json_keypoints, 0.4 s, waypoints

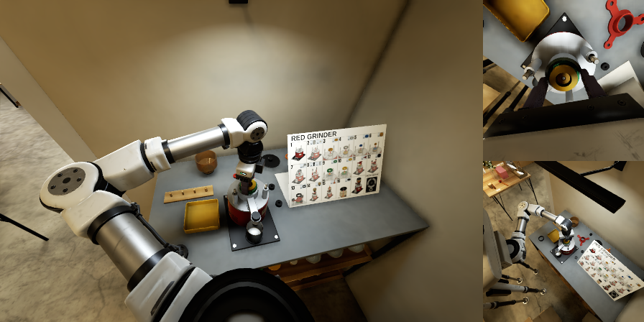R 623 7 176, 0 1 -100, 97 -26 0, 64. Base. Head 4 44. Camera 252 5 632, 72 5 -69, 6 -100 0
{"arm": {"points": [622.6, 6.0, 295.5, 582.2, 17.6, 175.5, 663.4, -4.2, 175.6]}, "base": [0.0, 0.0, 0.000], "head": [0.065, 0.761]}

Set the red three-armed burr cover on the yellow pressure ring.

{"arm": {"points": [630.5, 6.5, 328.5, 590.3, 18.7, 208.5, 671.1, -4.5, 208.5]}, "base": [0.1, 0.0, 0.000]}
